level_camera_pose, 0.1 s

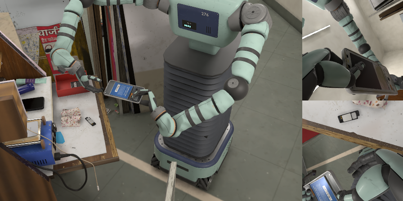R -225 896 1092, 93 0 -36, 1 100 2, 36, tips 12 15 105, 18 64 106, 4 64 105. L -83 889 1020, -97 -4 25, -21 65 -73, 0, tips 37 -50 93, 17 -33 101, 4 -25 95. Camera 1034, -1 67 74, 100 1 0
R444724523593500464501600502036t500500500i500500500m500500500 L479722505403496525479565427000t500500500i500500500m500500500

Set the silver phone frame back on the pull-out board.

Rt500501500 L479723505403499523485580442000t486475479i497524480
